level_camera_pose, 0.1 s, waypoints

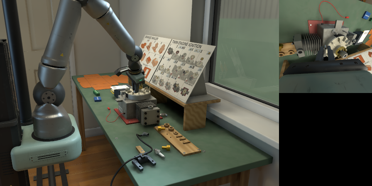R -22 359 1257, 1 89 46, -50 -40 77, 12. Base. Camera 539, 0 29 96, 100 0 0
R495590564501589546450460577012 B500500500

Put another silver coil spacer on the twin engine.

R488588573516593534462474589000
